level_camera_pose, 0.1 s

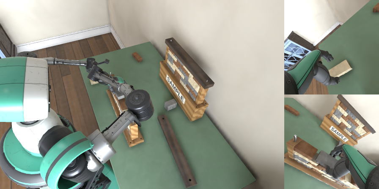R -140 844 714, -1 100 1, 92 1 40, 38, tips 14 21 124, 23 74 126, 5 74 125, -10 43 56, -22 42 51. L -333 969 967, 0 100 0, 36 0 -93, 63, tips 15 -8 125, 24 -86 126, 7 -85 126, -10 -41 66, -22 -39 60. Base. Camera 1837, 0 78 63, 100 0 0
R465711429499600501592501540038t500500500i500500500m500500500r500500500l500500500 L417742492500600500536500407063t500500500i500500500m500500500r500500500l500500500 B500500500

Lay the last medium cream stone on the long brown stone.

R464713430499600502592500540023t504537486i499479495m500483494l501499501 L417748491500600499536499407055t500496500i500503500m500505500r500500499
